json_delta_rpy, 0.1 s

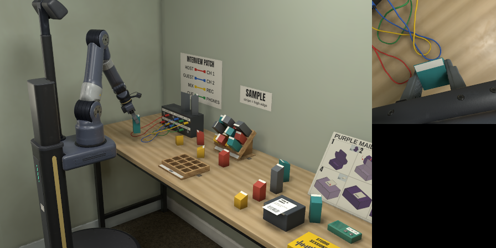R 406 113 137, 38 -16 -91, -40 -92 0, 40. Base. Camera -781 -1911 884, 58 75 -31, 79 -61 -1

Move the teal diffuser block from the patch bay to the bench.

{"arm": {"position": {"x": 0.2, "y": -0.1, "z": -16.5}, "rotation": {"roll": 0.0, "pitch": -0.2, "yaw": -0.2}, "grip": 0.27}}
